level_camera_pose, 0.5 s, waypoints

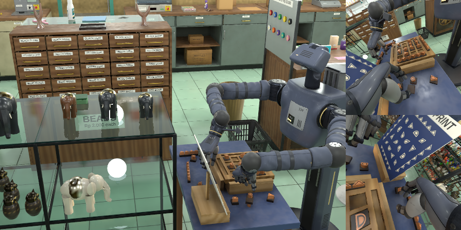R 167 959 1593, 0 100 -1, -63 0 -77, 26, tips 15 26 124, 23 67 126, 6 67 126, -10 40 66, -21 39 60. L 317 938 1402, 28 95 11, 35 0 -94, 28, tips 15 -25 124, 24 -69 126, 7 -68 125, -10 -40 66, -21 -39 60. Camera 1828, 0 41 91, 100 0 0
R542740648500600499437500423026t500500500i500500500m500500500r500500500l500500500 L579734600528595511535500406028t500500500i500500500m500500500r500500500l500500500

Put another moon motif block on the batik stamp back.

L580738601537582544576500435028i500499500
